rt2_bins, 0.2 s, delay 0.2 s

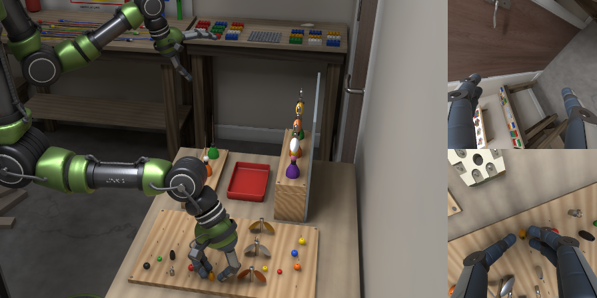R 409 -444 18, -5 5 -100, -64 77 7, 19, tips 0 -19 145, 12 18 147, -12 18 146. L 642 221 226, 83 0 -56, -56 0 -83, 126, tips 0 75 145, 12 -74 147, -12 -74 147. Base. Camera 126 -1176 826, 33 78 -53, 92 -40 -1

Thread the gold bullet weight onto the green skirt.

0 128 128 128 128 128 128 243 128 130 128 128 126 128 128 126 128 128 128 128 128 128 128 0 128 128 128 128 128 128 128 128 128 128 128 128
